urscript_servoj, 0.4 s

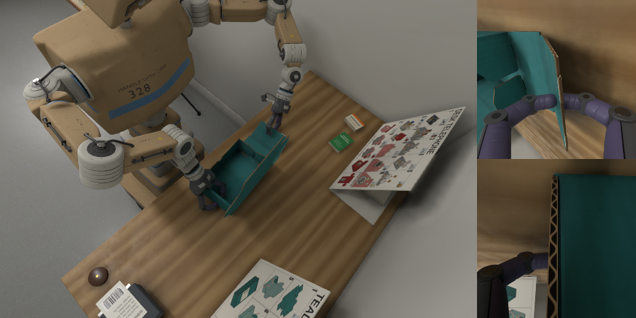R joints 104 12 -116 104 -63 -34 88, 510 -123 853, 64 4 -77, -4 100 2, 5, tips 0 -11 129, 0 10 128. L joints 95 53 -103 96 -40 19 51, 473 211 868, 22 -63 -75, 4 77 -64, 0, tips 0 10 129, 0 -7 130. Torso joints 426. Base. Camera 694 -359 1755, -24 40 -88, 76 64 8
servoj([1.8198, 0.2074, -2.0211, 1.8134, -1.0914, -0.5969, 1.5381]) # right
rq_move(246) # right
set_thumb([0.000, -0.011, 0.129]) # right
set_index([0.000, 0.010, 0.128]) # right
servoj([1.6536, 0.9328, -1.8022, 1.6754, -0.7036, 0.3254, 0.8966]) # left
rq_move(254) # left
set_thumb([0.000, 0.010, 0.129]) # left
set_index([0.000, -0.007, 0.130]) # left
set_torso([0.426])
set_base([0.000, 0.000, 0.0000])

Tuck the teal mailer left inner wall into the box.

servoj([1.7937, 0.1983, -2.0462, 1.8163, -1.0718, -0.6644, 1.5458]) # right
rq_move(255) # right
set_thumb([0.000, -0.005, 0.126]) # right
set_index([0.000, 0.003, 0.125]) # right
servoj([1.7321, 0.8807, -1.8025, 1.7214, -0.8140, 0.2364, 0.9726]) # left
rq_move(255) # left
set_thumb([0.000, 0.004, 0.125]) # left
set_index([0.000, 0.004, 0.123]) # left
set_base([0.000, 0.000, 0.0001])
